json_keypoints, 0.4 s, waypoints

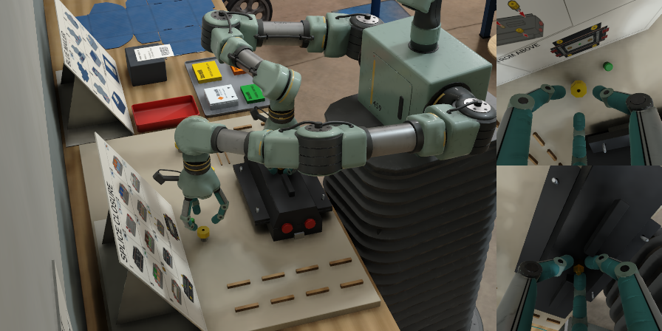R 361 -58 122, 1 1 -100, -98 19 0, 19, tips 0 -18 146, 15 9 146, -14 10 146. L 591 -10 91, 0 0 -100, 0 -100 0, 44, tips 0 30 147, 26 -15 147, -26 -15 147. Base. Camera 1017 1237 1291, -31 -71 -62, -91 42 -2
{"right": {"points": [360.2, -58.7, 241.7, 379.9, -61.6, 121.8, 341.8, -54.2, 121.6], "thumb": [0.0, -17.8, 146.4], "index": [14.6, 9.3, 146.0], "middle": [-14.3, 9.5, 146.0]}, "left": {"points": [590.9, -9.7, 211.2, 590.7, -41.5, 91.2, 590.5, 22.2, 91.2], "thumb": [0.0, 29.8, 146.6], "index": [25.8, -15.1, 146.7], "middle": [-25.8, -15.0, 146.7]}, "base": [0.0, 0.0, 0.000]}

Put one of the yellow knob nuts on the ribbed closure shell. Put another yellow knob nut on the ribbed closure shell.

{"right": {"points": [370.9, -94.0, 279.3, 391.6, -93.4, 159.4, 351.2, -92.7, 159.2], "thumb": [0.0, -18.1, 146.5], "index": [15.3, 9.3, 146.0], "middle": [-16.0, 9.4, 146.0]}, "left": {"points": [590.9, -9.3, 211.4, 590.7, -41.0, 91.4, 590.5, 22.6, 91.4], "index": [25.9, -15.1, 146.6], "middle": [-25.4, -14.7, 146.2]}, "base": [0.1, 0.1, 0.000]}
